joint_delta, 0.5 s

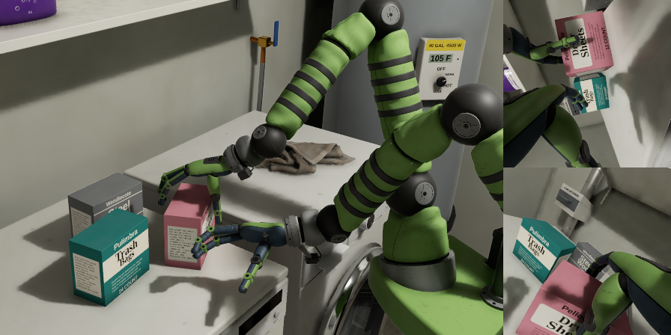R joints 8 -2 -6 136 -120 34 121, 515 -458 1081, 23 -18 -96, 76 -58 29, 118, tips 15 -28 141, 23 110 144, 6 110 144. L joints -63 51 -8 115 -138 55 84, 552 -228 1070, 91 21 -35, -27 95 -12, 118, tips 15 27 141, 23 -110 144, 6 -110 144. Torso joints 506. Camera 1038 733 1816, -45 -78 -43, -88 48 4

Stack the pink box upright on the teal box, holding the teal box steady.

R504518494508455507547491t500509503i500493500m500494500 Lm500500500
